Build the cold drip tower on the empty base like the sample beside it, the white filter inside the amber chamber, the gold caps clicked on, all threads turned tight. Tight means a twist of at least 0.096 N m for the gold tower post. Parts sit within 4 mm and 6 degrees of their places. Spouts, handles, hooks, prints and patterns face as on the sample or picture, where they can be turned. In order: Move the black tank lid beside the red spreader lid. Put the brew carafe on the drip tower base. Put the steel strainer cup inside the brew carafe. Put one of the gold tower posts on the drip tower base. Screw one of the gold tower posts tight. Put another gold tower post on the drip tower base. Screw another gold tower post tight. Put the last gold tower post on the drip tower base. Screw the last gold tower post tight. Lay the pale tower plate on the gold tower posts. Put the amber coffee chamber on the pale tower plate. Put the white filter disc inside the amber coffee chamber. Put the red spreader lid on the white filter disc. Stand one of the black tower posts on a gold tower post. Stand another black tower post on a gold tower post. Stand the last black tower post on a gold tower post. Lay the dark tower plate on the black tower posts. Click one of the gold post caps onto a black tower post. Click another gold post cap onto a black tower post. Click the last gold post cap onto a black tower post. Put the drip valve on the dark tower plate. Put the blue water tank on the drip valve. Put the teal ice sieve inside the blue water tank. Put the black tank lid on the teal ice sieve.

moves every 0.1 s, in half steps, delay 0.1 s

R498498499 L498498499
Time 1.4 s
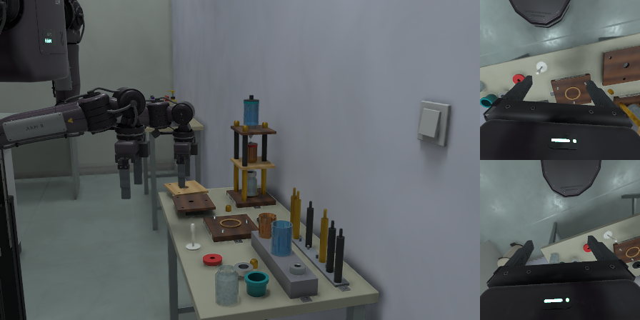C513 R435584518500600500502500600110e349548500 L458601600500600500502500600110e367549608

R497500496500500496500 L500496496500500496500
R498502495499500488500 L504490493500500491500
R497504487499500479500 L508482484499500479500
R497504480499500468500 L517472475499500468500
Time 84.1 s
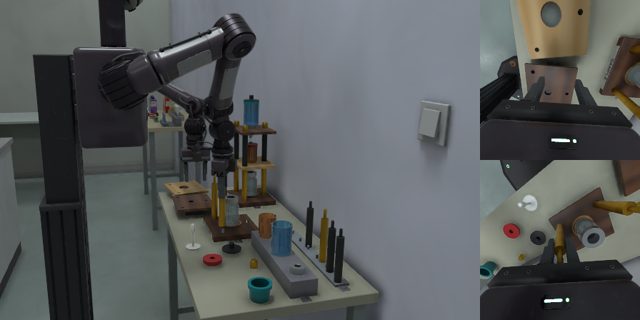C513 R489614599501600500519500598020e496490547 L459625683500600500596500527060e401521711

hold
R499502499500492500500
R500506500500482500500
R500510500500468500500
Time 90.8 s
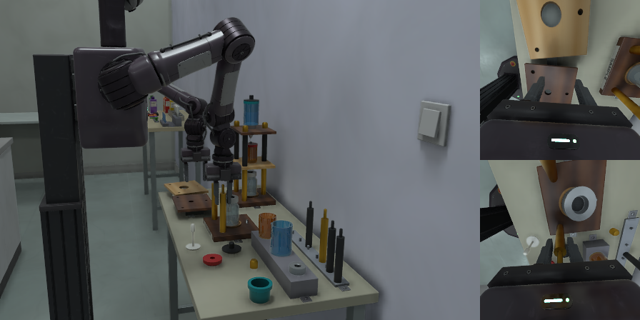C513 R489620599500600499590500543028e495492551 L459625683500600500596500527060e401521711

R499498499500382500500e497496503
R499498499501382499500
R499500499501382501500
R500500497500380500500
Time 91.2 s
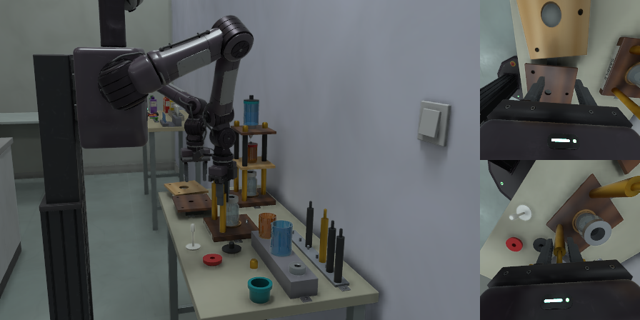C513 R489620599501600500522500597028e493489554 L459625683500600500596500527060e401521711

R498498496500408500486
R497498497500456500500
hold
R500500497
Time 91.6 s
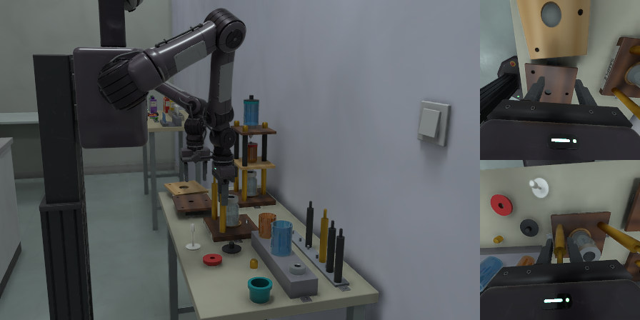C513 R489620599500600500469500595027e490486557 L459625683500600500596500527060e401521711

hold
hold
R500500497500528500500
R499500499500576500500
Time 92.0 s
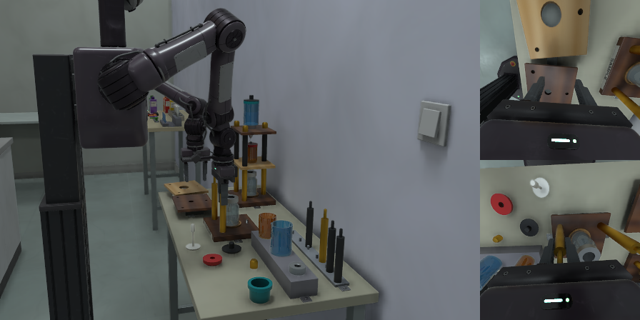C513 R489620599500600500472500596020e490487557 L459625683500600500596500527060e401521711

R499500499500608500500e543548455
R499500499500616500500e552568439
R500500497500618500500
R500500497500618500500
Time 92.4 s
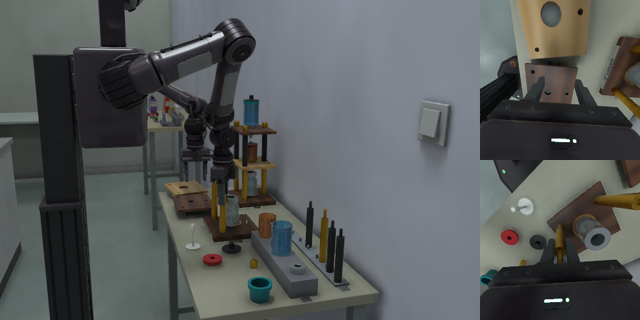C513 R489620599501600500549500587020e499498547 L459625683500600500596500527060e401521711

R499500499500618500500
R499500499500620500500
R499500499501618499500
R499500499501618499500
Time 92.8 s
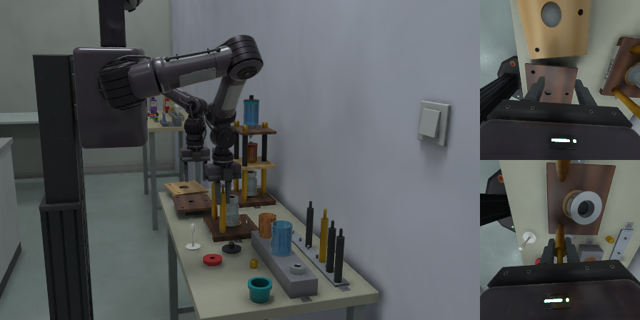C513 R489620599500600499599500516020e502507541 L459625683500600500596500527060e401521711

R499500499500618500500e509534481
R499500499500618500500
R499500499500618500500
R499500499500618500500e504532487
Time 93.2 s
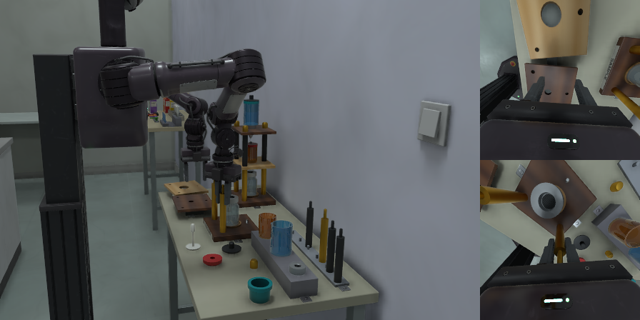C513 R489620599499600499566500425020e504515537 L459625683500600500596500527060e401521711

R499500499500618500500
R499500499500618500500e501520493 Le506500500
R499500499500618500500
R499500499500618500500
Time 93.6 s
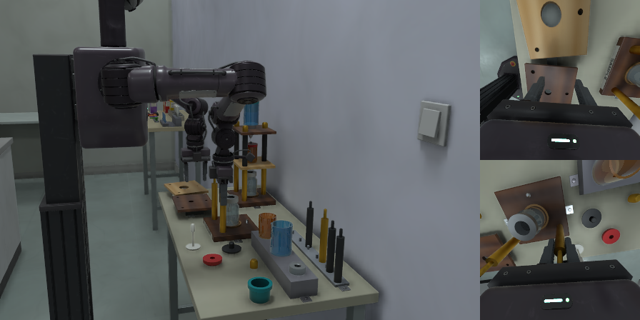C513 R489620599499600500482500402020e505520534 L459625683500600500596500527060e401521711

R499500499500620500500e500528494
R499500499500620500500e500506500
R499500499500618500500e500504500
R499500499500618500500e500510497
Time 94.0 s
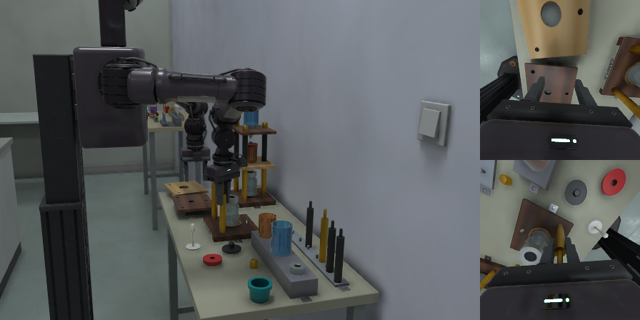C513 R489620599500600501418500443020e505523533 L459625683500600500596500527060e401521711

R499500499500618500500e500506500
R499500499500618500500e500498503
R499500499500618500500
R499500499500618500500e500502503
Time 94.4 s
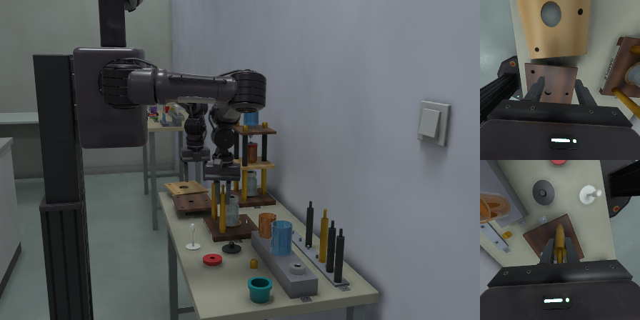C513 R489620599500600501404500529020e505525532 L459625683500600500596500527060e401520711

R499500499500592500500e500494506
R499500499500544500500
hold
hold
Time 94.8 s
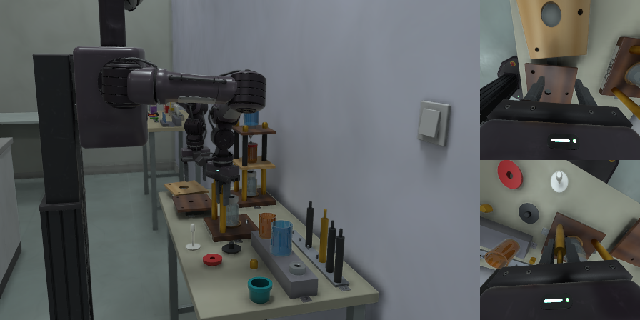C513 R489620599501600500432500574020e505524532 L459625683500600500596500527060e401520711

hold
R499500499500500500510
R499500499500500500508
hold
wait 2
